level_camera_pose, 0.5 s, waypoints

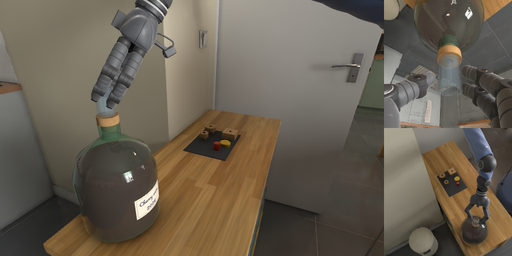R -180 113 441, -52 83 -20, 30 -4 -95, 38, tips 0 -31 177, 15 29 178, -15 30 178. Base. Camera 1171, 0 41 91, 100 0 0
R455528360448583480530496405038t500500500i500500500m500500500 B500500500

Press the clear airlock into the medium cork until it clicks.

R455526360448583480530496405046t500497500i500505500m500504500
